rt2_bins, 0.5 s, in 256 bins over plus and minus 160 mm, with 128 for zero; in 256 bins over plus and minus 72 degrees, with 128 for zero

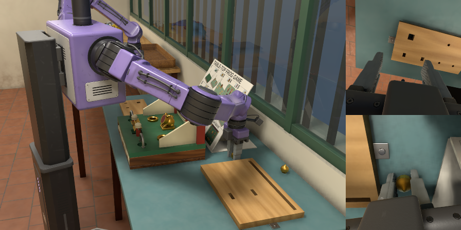R 478 -328 14, 0 0 -100, 9 100 0, 26. L 401 370 171, 0 0 -100, -20 -98 0, 69. Base. Camera -299 -1202 653, 47 80 -38, 86 -50 0

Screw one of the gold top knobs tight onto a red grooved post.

0 128 129 175 128 128 128 255 128 128 128 128 128 128 68 128 128 128
